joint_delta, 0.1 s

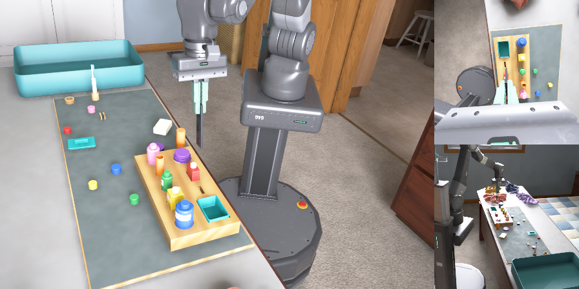R joints 24 30 90 7 57 -57, 473 -234 986, 11 6 -99, 48 -88 0, 4. Torso joints 456. Base. Camera 1246 -162 1400, -83 -3 -55, -8 99 8

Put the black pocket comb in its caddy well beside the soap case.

R494548527517418487497 B500500500
